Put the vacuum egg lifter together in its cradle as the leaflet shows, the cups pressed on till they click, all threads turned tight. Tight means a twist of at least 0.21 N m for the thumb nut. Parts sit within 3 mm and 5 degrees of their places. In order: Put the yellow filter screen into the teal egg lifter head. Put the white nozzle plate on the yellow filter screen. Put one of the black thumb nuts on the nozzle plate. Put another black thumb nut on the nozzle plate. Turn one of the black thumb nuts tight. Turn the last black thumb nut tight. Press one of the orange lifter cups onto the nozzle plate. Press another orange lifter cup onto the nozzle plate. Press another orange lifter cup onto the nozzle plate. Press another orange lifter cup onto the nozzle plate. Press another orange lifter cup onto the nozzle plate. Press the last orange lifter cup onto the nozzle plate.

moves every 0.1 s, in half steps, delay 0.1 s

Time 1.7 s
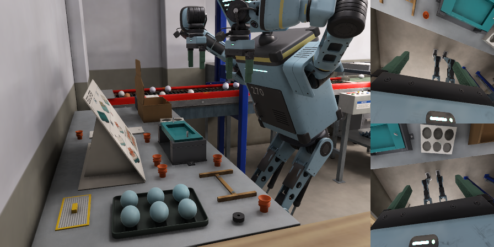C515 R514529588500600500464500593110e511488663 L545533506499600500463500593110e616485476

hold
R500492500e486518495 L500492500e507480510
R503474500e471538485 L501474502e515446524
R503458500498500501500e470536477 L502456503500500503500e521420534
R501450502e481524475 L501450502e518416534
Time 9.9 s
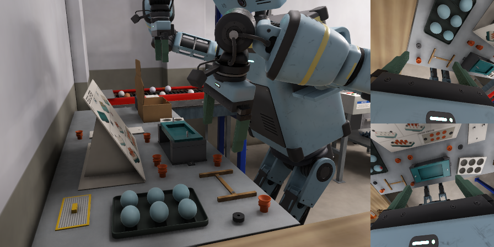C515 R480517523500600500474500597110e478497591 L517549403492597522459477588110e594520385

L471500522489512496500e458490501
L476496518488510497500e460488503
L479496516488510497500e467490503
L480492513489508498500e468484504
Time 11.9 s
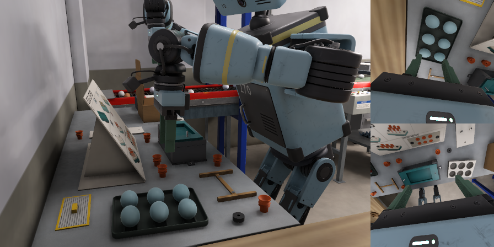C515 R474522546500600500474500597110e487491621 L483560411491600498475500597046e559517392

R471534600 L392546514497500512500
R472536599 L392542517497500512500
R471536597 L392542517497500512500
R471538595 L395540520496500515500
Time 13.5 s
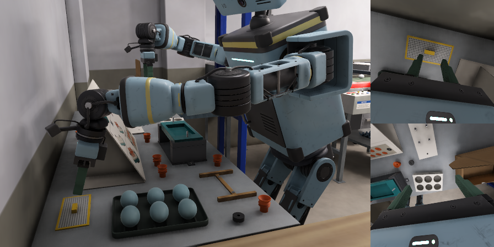C515 R460544595500600500474500597110e505508653 L432587419471596493475500597046e524529421

L497518492
L493534488
L490544487
L488540491498498501500
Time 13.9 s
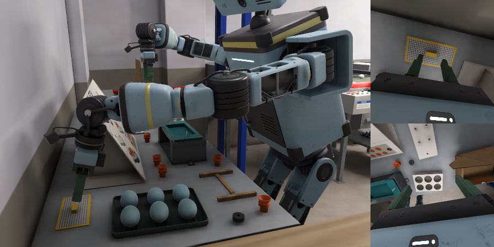C515 R460544595500600500474500597110e505508653 L431593417472596493475499597046e523532424

L488538494
L490530497500500500500
L494518499
L497510500
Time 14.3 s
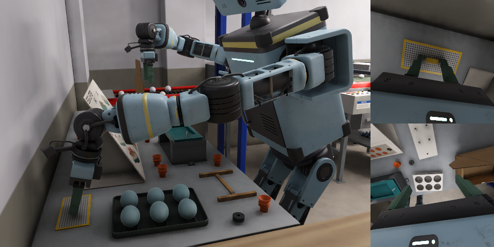C515 R460544595500600500474500597110e505508653 L429599416472596493474500597046e520535430

hold
hold
hold
L500502500500500500494
hold
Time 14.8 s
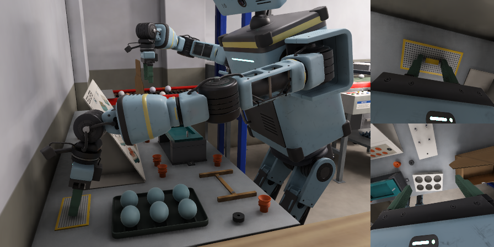C515 R460544595500600500474500597110e505508653 L429599416472596493474500597046e520535430

L500504500500500500494
L500502500500500500494
L500502500500500500494
L500502500500500500494
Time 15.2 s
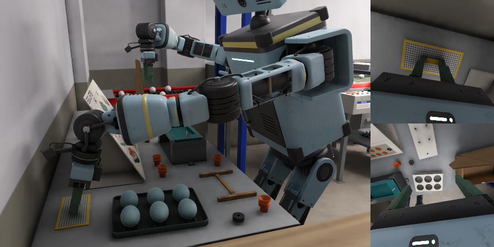C515 R460544595500600500474500597110e505508653 L429599416471596493474500597032e520535430

hold
L500502497500500500494
L500502497500500500494
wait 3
L508480501
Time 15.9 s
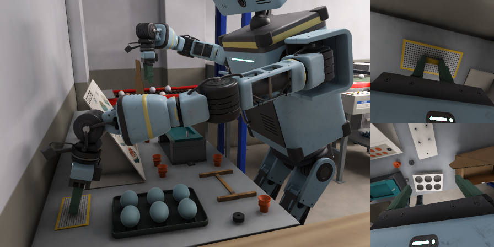C515 R460544595500600500474500597110e505508653 L429599416471596493475500597031e520535430

L517454502
L522434499
L528432494
L545428486e548462434
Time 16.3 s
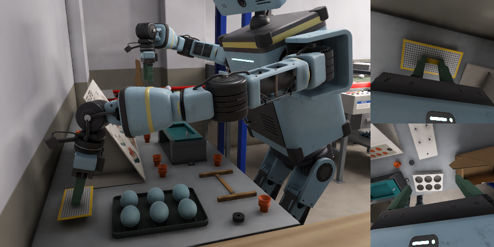C515 R460544595500600500474500597110e505508653 L432589416471595492474500597031e526530419

L564430482501500502500e561462421
L581434494e575466420
L588442514500500500500
L586448538498500501500
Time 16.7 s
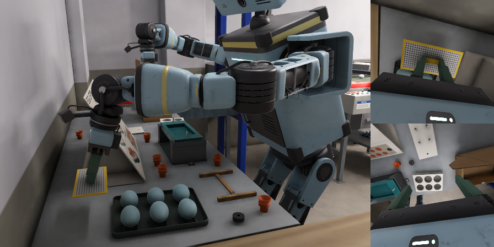C515 R460544594500600500474500597110e505508653 L447575414470595492474500597031e541523403

L581454557
L573460570501500502500
L568466579
L561472587500500500500e506484495
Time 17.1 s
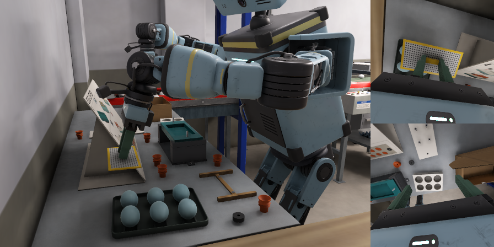C515 R460544595500600500474500597110e505508653 L463565427468594492474500597031e550520397

L555476592500500500500e494482505
L549480598501500502500e483486510
L545480599500500503500
L543488600
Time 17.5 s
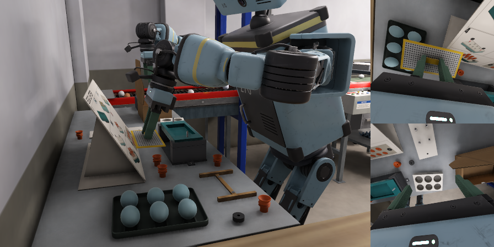C515 R460543595500600500474500597110e505508653 L473560444467594491474500597031e548517397

L539484604
L536488603501500502500
L533490603500500503500e443486551
L529494604e437484563
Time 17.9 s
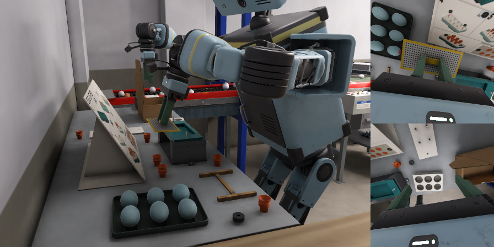C515 R460544595500600500474500597110e505508653 L482557466466593491474500596031e538516405

L527498605500500503500e436486571
L525502606e436492578
L524500607e440492586
L521504607501500502500
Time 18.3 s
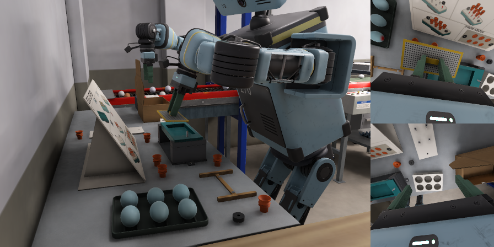C515 R460544595500600500474500597110e505508653 L489557492464593490474500596031e521512425

L518512607500500503500
L515524602
L512530592
L507538562501500502500
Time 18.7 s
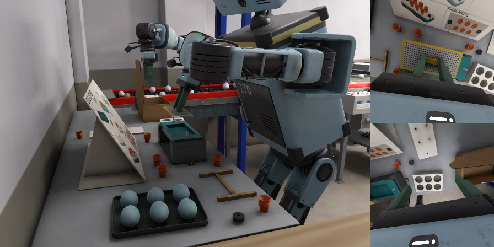C515 R460544595500600500474500597110e505508653 L492559512463592490473500596031e514513441

L504540532
L503528510e497508510
L501514502
hold
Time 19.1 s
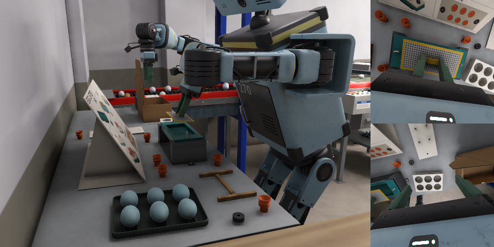C515 R460544594500600500474500597110e505508653 L493567521462592490473500596031e511516450

L499502498
hold
hold
L500500500
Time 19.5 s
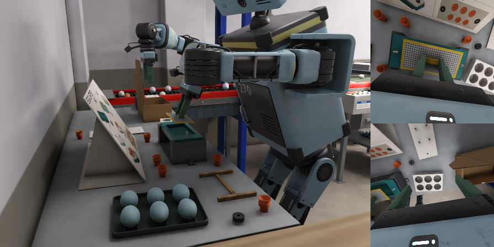C515 R460544595500600500474500597110e505508653 L493567521462592490473499596031e511517449

hold
L500502500
L500516497498500501500
L500530497498500504500
L499536498
L500534500
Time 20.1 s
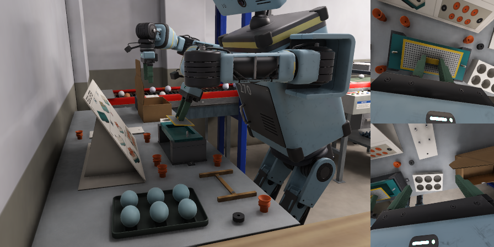C515 R460544595500600500474500597110e505508653 L493571520461591489473500596031e511518450

L500528500
L501522502
L504516502502500499500
L506512501500500497500
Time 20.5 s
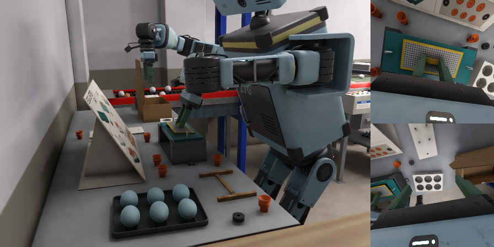C515 R460544595500600500474500597110e505508653 L493577521461591489473500596031e511523450

L503512500502500493500
L500516500503500488500
L500516500503500488500
L499512498503500490500
